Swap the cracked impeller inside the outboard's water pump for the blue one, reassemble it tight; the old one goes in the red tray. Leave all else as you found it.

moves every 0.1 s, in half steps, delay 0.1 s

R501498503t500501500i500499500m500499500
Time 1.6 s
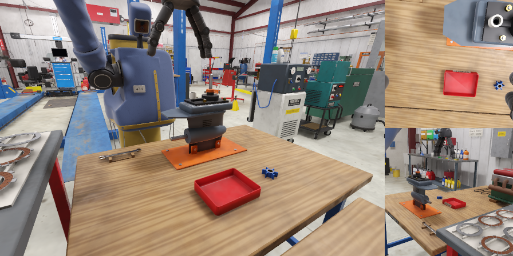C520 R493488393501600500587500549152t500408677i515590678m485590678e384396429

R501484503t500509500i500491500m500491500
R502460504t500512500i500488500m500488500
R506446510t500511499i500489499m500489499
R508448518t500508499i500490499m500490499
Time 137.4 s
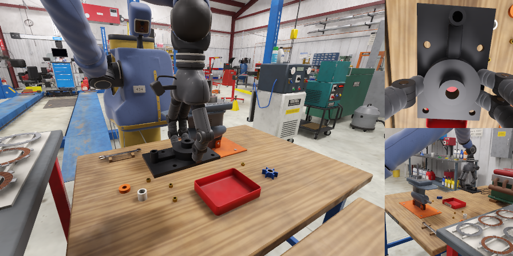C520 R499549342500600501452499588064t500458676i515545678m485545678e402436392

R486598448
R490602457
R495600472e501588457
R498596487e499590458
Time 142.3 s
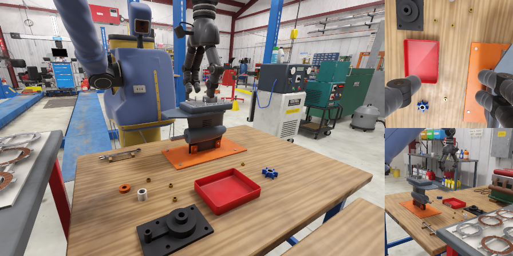C520 R509511387500600499453501588073t500452676i515548678m485548678e401412412

R524444599e512454555
R523446601e512466544
R524450599e514476533
R524456599e515480531
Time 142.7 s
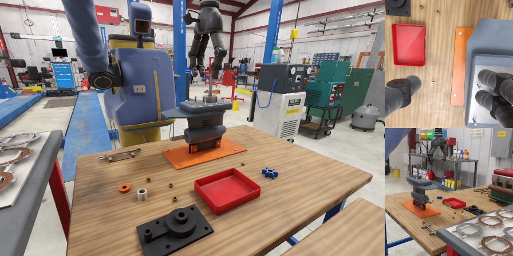C520 R514501407500600499453501588073t500452676i515548678m485548678e403403423

R526460604
R525468606
R525478602
R522494591
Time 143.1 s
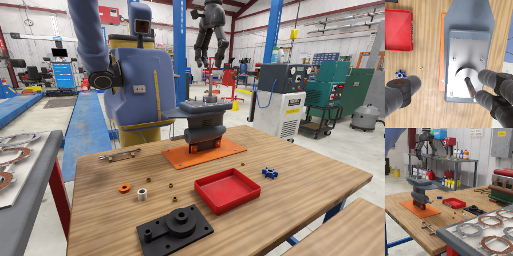C520 R519494426500600499452501588073t500452676i515548678m485548678e406400428

R517514572
R510536547
R505564524e516528468
R503586506e516538456
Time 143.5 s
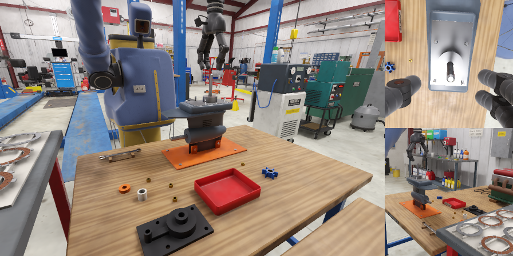C520 R522502438500600499453500588073t500452676i515548678m485548678e411402427

R501598503
R501600503
R500588504
R500570504
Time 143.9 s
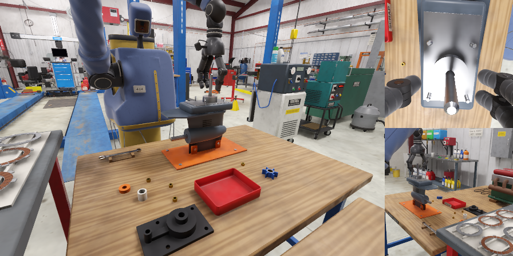C520 R522520438500600500453500588073t500452676i515548678m485548678e414409419

R498548503e512524479
R499528502
R501512503
hold
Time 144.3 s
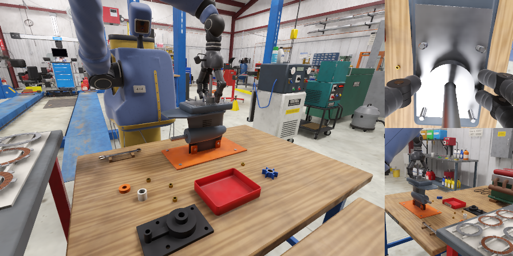C520 R522529439500600500453500588073t500452676i515548678m485548678e417415414

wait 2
Rt500505500i500495500m500495500
hold
Rt500505500i500495500m500495500
Rt500505500i500495500m500495500
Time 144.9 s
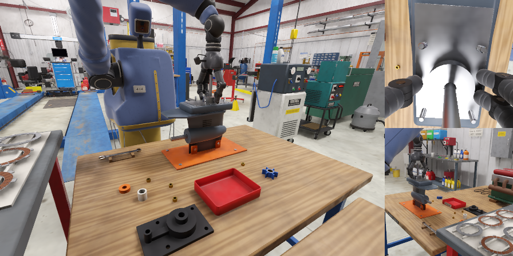C520 R522530439500600500452500588066t500456677i515544678m485544678e417415414

Rt500505500i500495500m500495500
Rt500505500i500495500m500495500
Rt500505500i500495500m500495500
Rt500501500i500499500m500499500
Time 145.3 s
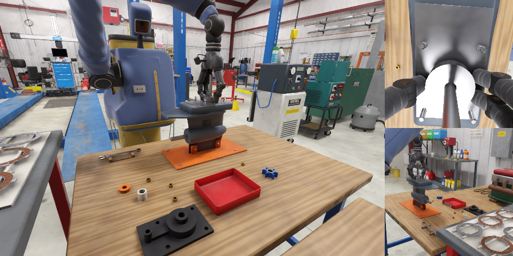C520 R522530439500600500452500588056t500460677i515539678m485539678e417415414

Rt500507499i500495499m500495500
Rt500513497i500490498m500491498
R501492503t500516496i500488497m500489498
R501476503
R501452503t500516496i500487497m500488497
R501422503m500488498
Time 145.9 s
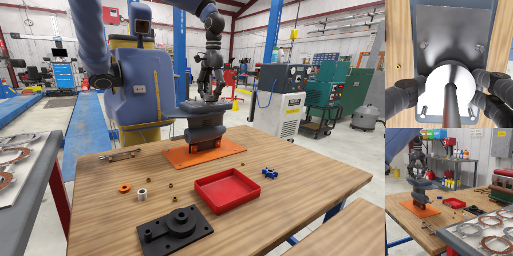C520 R522525438500600500452500588054t500462676i515539678m485538678e415413415

R501400503e480456544
R502390504e480450551
R501394503e484454553
R500406500e488462546
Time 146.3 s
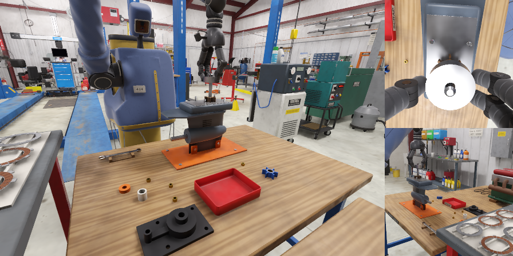C520 R522504439500600500452500588054t500462676i515538678m485538678e411403425

R493426489e485470535
R477448468e472478521
R458472449e454474520
R442494428e440480508
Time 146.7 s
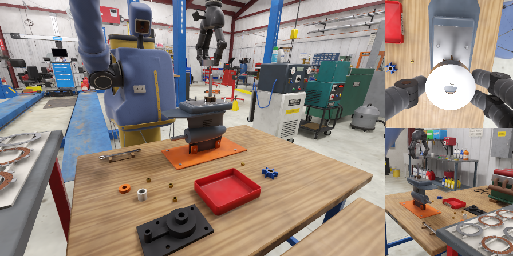C520 R517493432500600500452500588054t500462676i515538678m485538678e404398431

R433510419e439496486
R434526414e443512467
R434534414e446518462
R436538418
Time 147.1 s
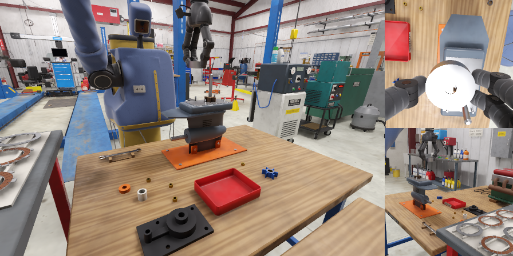C520 R503497414500600501452500588054t500462676i515538678m485538678e391398426

R436540422e450534451
R436544422e451536449
R437548421e452534455
R439550424e457530462
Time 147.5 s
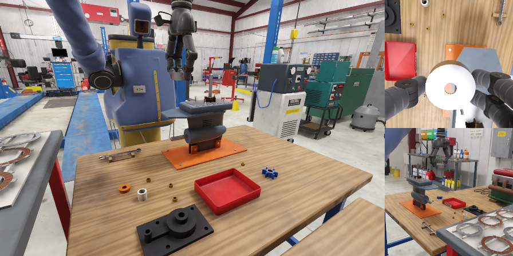C520 R491506399500600500452500588054t500462676i515538678m485538678e382404419

R441552425e458532465
R441554425e460532466
R441558425e461534464
R442562428e463536463
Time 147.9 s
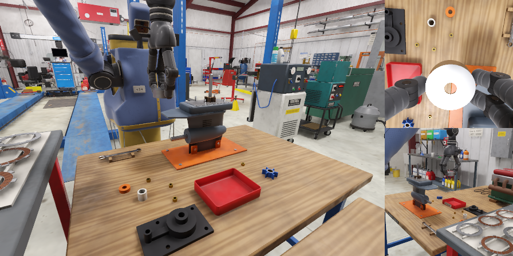C520 R479518382500600501452500588054t500462676i515538678m485538678e373410411

R444564429e465540464
R444566432e465550457
R448568434e465556453
R450572435
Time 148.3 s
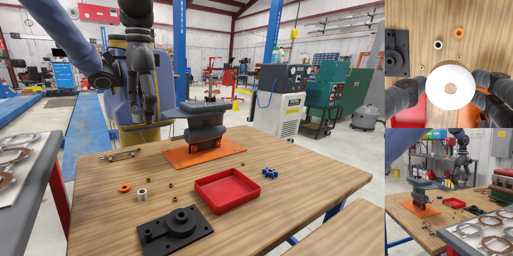C520 R467532367500600500452500588054t500462676i515538678m485538678e365418403

R450576437e463572447
R452580443e464580445
R455584445e470570455
R460588450e478570458
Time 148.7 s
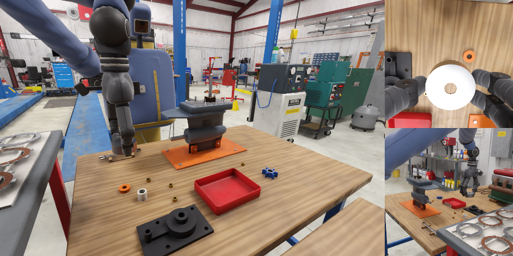C520 R455551352500600501453499588054t500462676i515538678m485538678e356435391

R466592458e474584453
R471600465
R478602474e486582460
R489594487e488586461
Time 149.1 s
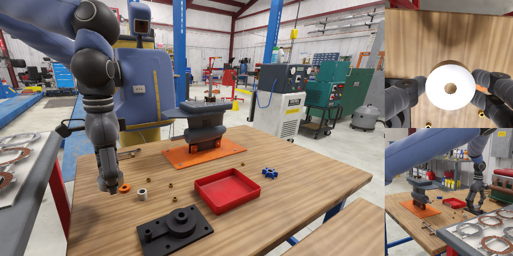C520 R449570344499600500453499588054t500462676i515538678m485538678e353447384

R497582498
R499562502
R501540503
R501524503
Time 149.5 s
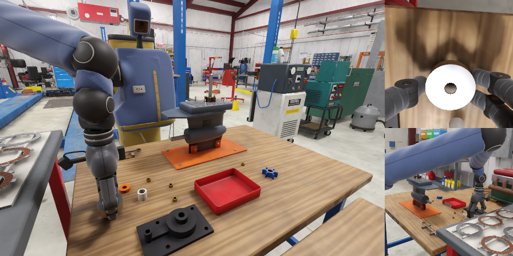C520 R448586343499600500453500588054t500462676i515538678m485538678e352461378

R501512503
hold
hold
hold
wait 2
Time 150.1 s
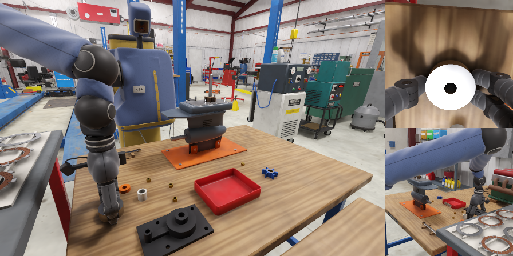C520 R448589343500600500453500588054t500462676i515538678m485538678e352463377

hold
R502496501
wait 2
R499496502
hold
R501498503
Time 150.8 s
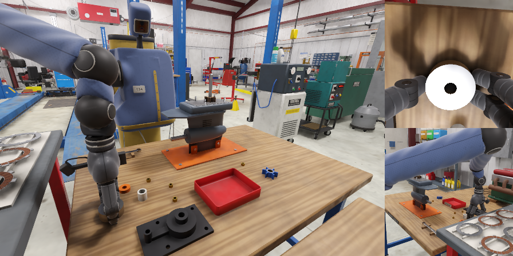C520 R448589343500600500453500588054t500462676i515538678m485538678e353463377

R501500503
R501500503
hold
hold
